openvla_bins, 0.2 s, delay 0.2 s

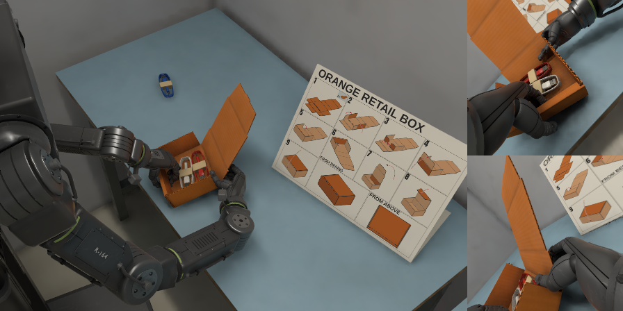R -40 37 1319, -67 -44 60, 74 -47 48, 16, tips 11 26 104, 18 52 104, 3 56 105, -11 57 102, -23 58 92. L -175 67 1349, -1 66 75, -89 35 -31, 22, tips 13 -20 104, 18 -53 104, 3 -56 104, -10 -59 102, -23 -61 92. Base. Camera 1878, 0 -66 -75

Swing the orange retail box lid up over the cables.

128 128 128 128 128 128 109 128 128 128 128 130 129 128 128 128 128 128 128 128 128 128 128 128 128 128 128 128 138 128 128 128 128 126 128 128 128 128 128 128 128 128 128 128 128 128 128
